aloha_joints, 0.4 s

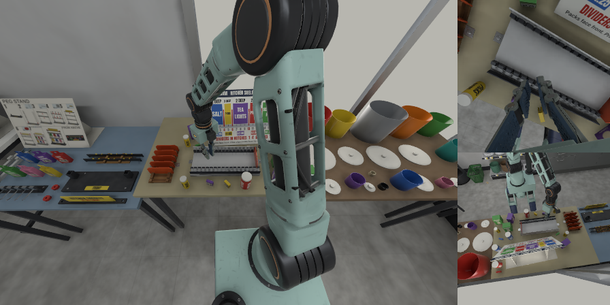R joints -13 28 15 110 -11 44 -6, 444 192 914, 0 -1 -100, 64 -77 1, 16. Torso joints 346. Base. Camera -5 130 1476, 62 -4 -78, -7 -100 0
[-0.234, 0.483, 0.256, 1.922, -0.189, 0.763, -0.097, 0.12, 0.346, 0.000, 0.000, 0.000]

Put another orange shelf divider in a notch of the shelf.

[-0.390, 0.611, 0.347, 1.746, -0.277, 0.831, -0.201, 0.12, 0.346, 0.000, 0.000, 0.000]
